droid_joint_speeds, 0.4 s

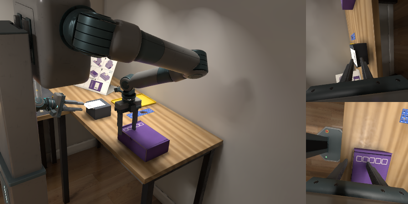R joints 76 8 -123 112 60 -65 26, 388 9 82, 2 0 -100, 100 -1 2, 74. L joints 15 60 -112 113 -74 -91 40, 304 363 81, 96 1 -29, -29 0 -96, 26. Torso joints 927. Base. Camera -283 -891 766, 62 67 -42, 76 -64 10

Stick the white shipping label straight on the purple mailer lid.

[0.00, 0.00, 0.00, 0.00, 0.00, 0.00, 0.00, 0.42, 0.18, -0.01, 0.00, -0.02, 0.13, 0.14, 0.01, 0.80, 0.003, 0.000, 0.000, 0.000]
